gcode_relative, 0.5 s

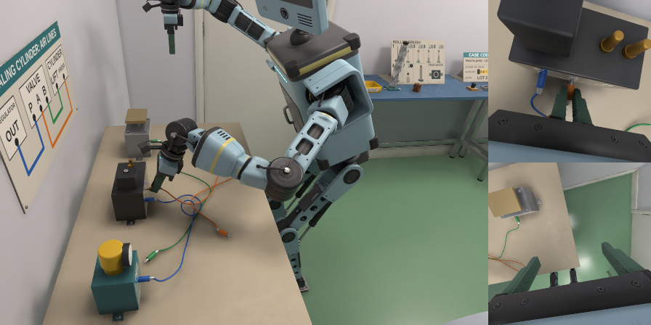R 549 -190 341, 0 -1 -100, 0 -100 1, 110. L 618 321 58, 42 -1 -91, 0 -100 1, 11. Base. Camera 537 1170 715, -18 -81 -56, -98 18 6

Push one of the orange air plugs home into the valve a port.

T2 G91 G1 X19.4 Y0.4 Z-0.7 A0.0 B0.0 C0.0 S0.5
M100 (base) -0.4 0.0 0.0
